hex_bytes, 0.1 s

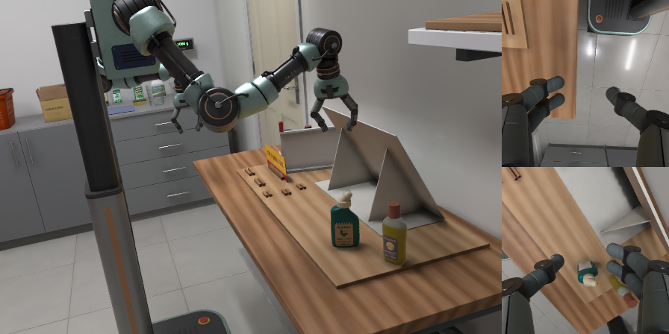R 203 349 1252, 13 98 17, 97 -9 -24, 50, tips 0 -34 145, 12 33 147, -12 33 147. L -292 451 1790, 0 100 0, -95 0 -31, 49, tips 0 34 146, 12 -33 147, -12 -33 147. Base. Camera 667, -3 34 94, 99 10 0

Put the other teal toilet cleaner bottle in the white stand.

6F382D8978647AF8E49AA8008008008008008008008008008048037FE8008008009B4800800800800800800800800800800800800
